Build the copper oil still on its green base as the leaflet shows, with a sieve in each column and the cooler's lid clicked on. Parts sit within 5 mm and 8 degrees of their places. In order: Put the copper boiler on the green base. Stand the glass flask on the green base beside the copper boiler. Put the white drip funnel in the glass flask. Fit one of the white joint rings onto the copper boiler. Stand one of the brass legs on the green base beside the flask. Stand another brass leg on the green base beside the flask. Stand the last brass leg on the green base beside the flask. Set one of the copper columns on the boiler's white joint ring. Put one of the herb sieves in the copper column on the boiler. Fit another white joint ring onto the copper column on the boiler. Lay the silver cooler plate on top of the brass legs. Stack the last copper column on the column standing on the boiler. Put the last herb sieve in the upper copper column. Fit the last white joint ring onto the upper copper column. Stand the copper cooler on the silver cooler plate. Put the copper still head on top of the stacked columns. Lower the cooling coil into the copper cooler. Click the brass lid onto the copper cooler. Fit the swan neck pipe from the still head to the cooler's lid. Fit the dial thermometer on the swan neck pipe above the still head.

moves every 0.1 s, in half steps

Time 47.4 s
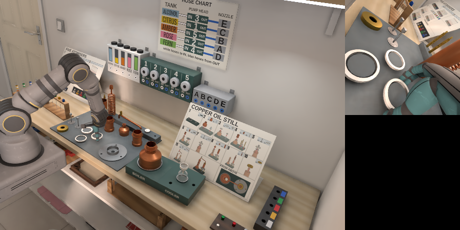C529 R417699540500600500468500595062t513502604i520576605m505576605e418585478

Rt500505500i500495500m500495500
Rt500505500m500495500
Rt500505500i500495500m500495500
Rt500502500i500499500m500499500
Rt500507500i500497500m500497499
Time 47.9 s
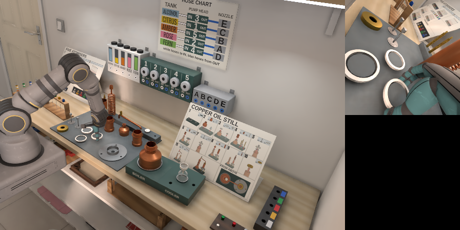C529 R417699540500600500468500595055t513505604i520572605m505572605e418585478

Rt501512500i499496500m500496499
Rt501514499i499495500m500494499
Ri499493499
Ri500493500m500493499
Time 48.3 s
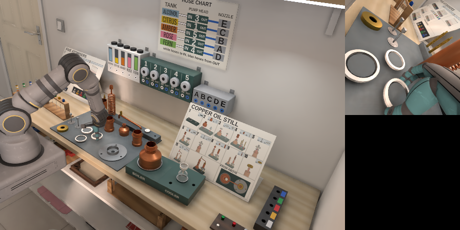C529 R417699540500600500468500595053t513507604i520572605m505572605e418585478

hold
Rt500513499
hold
hold
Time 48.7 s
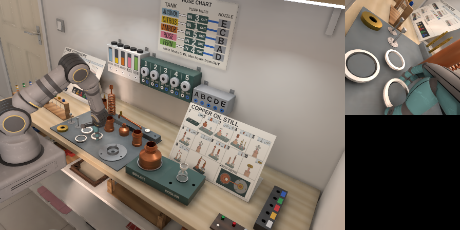C529 R417699540500600500468500595052t513507604i521571605m505572605e418585478

hold
hold
R503498500
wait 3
R501472499
